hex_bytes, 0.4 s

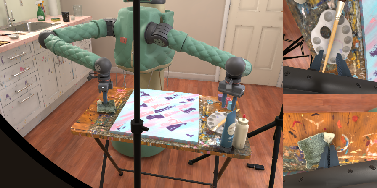R -200 630 1232, 0 100 1, 1 -1 100, 3. L 427 571 1060, 0 100 0, -73 0 68, 36. Camera 667, 0 43 90, 100 0 0

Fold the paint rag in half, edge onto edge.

7FF6C172B5A47FE7FDFFB7FD8017FE800800800ACC
